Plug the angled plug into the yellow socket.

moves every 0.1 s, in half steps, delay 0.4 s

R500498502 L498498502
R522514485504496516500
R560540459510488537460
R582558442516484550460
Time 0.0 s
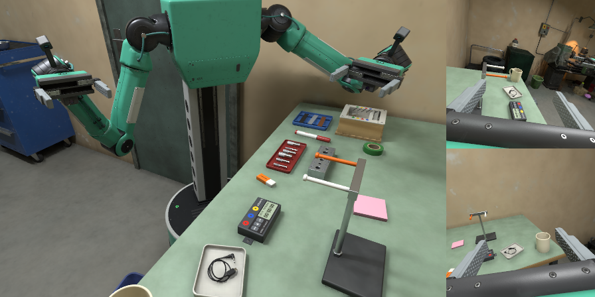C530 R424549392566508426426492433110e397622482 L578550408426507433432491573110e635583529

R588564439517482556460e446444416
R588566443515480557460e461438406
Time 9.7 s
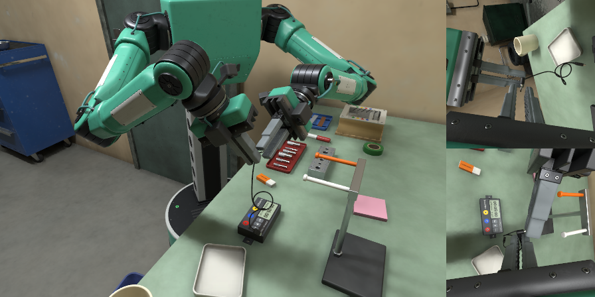C530 R514573363554584506579452462005e421570411 L519567363444542429554584507013e607572471

hold
hold
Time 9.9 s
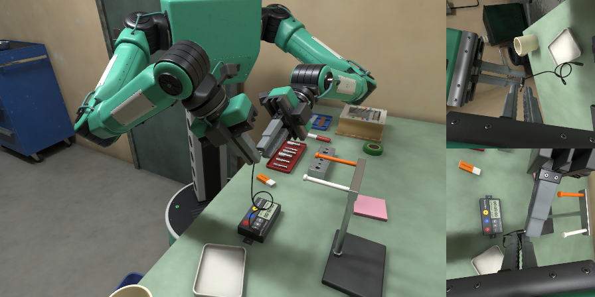C530 R514573363554584506579452462005e421570411 L519567363444542429554584507001e607572471

R500498504500500500513
hold
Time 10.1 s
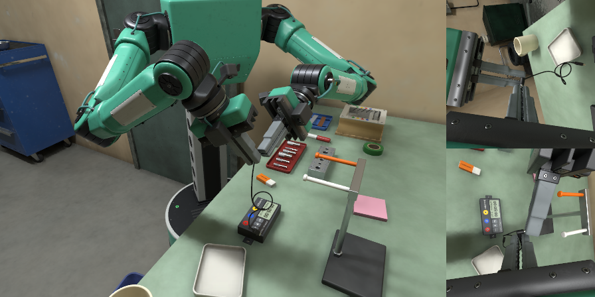C530 R514573363554584506579452462005e421570411 L519567363444542429554584507001e607572471

hold
R500498502
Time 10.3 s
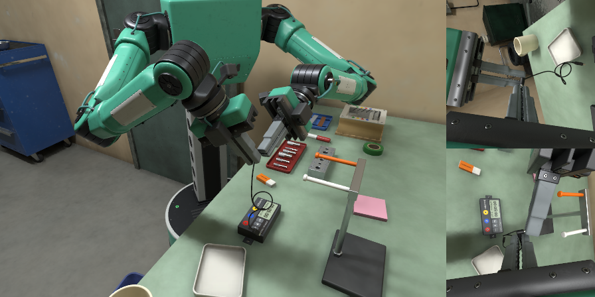C530 R514573363554584506579452462005e421570411 L519567363444542429554584507001e607572471

R498494502 L500498502500498504500
R494488501 L500498502505496507500
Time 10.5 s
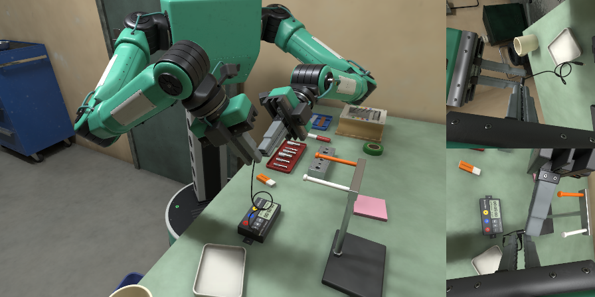C530 R514573363554584506579452462018e421570412 L519567363444542429554584507001e607572471

R490482501502504500500 L498498502517488522500
R490476501508510501500 L498496502535474544500
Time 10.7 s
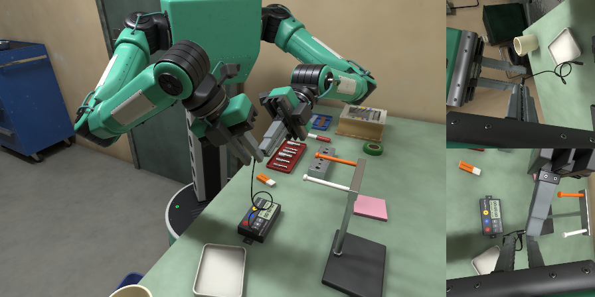C530 R514573363554584506579452462018e421570412 L519567363444542429554584507001e607571471

R494476501515516504500 L498498504549464561500
R498478500519524506500 L500498502555458570500e464544502
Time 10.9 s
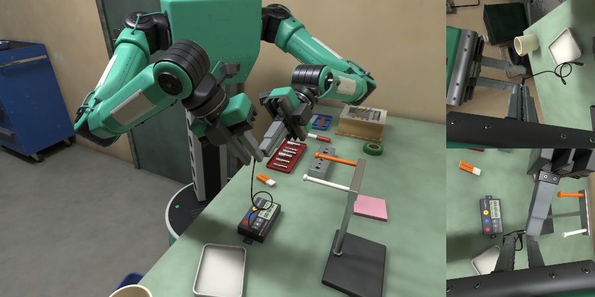C530 R514572363554584506579452462018e420570411 L519568363444541429551585509001e607572471

R502480500521528508500 L500498502557456572500
R502480500523530507500 L500496502559456574500
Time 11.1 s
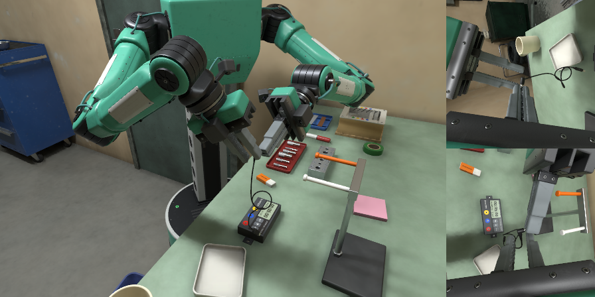C530 R513570363554584506577453458018e420569411 L519567363443541429536590524001e605576471

R502480500523530507500 L498498504557458572500
R500482502523528507500 L500500502552460566500
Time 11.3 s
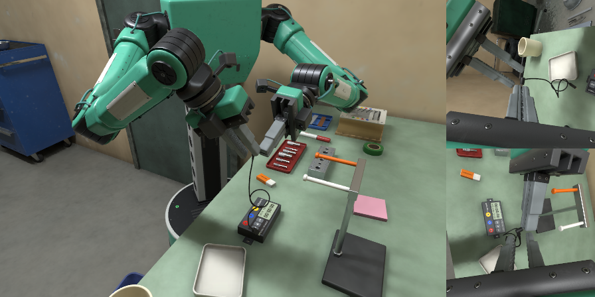C530 R512567363553584508574458448018e421567410 L519567363444542429507588546001e601581471

R502484502517522504500e507480493 L500498502540468552500e464526502
R502490502510514503500e497478492 L500498502524482529500
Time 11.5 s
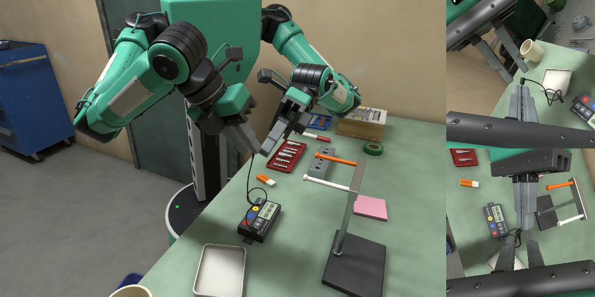C530 R513565362552585509569465437018e423565409 L519567363444542429475573563001e596586472

R500494502506508501500e497484494 L500496502509492511500
hold
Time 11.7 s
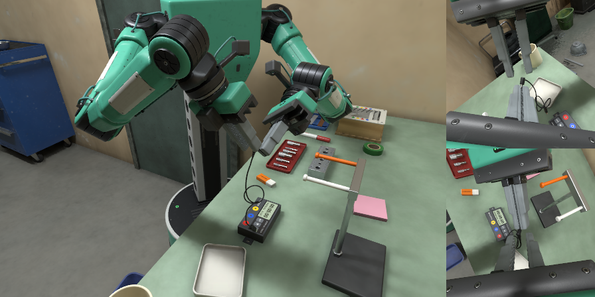C530 R513564362550586511562473427018e425564408 L519567363444542429449550570001e590591472

hold
hold
